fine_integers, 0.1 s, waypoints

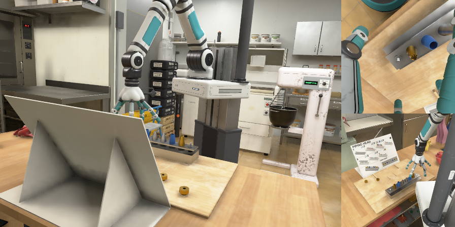R 487 129 124, 0 0 -100, 82 57 0, 158, tips 0 -87 148, 113 -36 129, 52 71 148, -51 71 148, -113 -37 129. Base. Camera 830 1071 361, -48 -85 -19, -87 48 6
48683,12949,12390,-14594,-27813,-38,15810,0,-8708,14750,11269,-3628,12896,5173,7087,14788,-5142,7068,14777,-11306,-3670,12863,0,0,0

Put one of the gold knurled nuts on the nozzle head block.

48661,12939,12401,-14566,-27759,63,15810,0,-8968,14679,11298,-3618,12925,5263,7321,14614,-5291,7300,14703,-11240,-3664,12858,68,30,-3
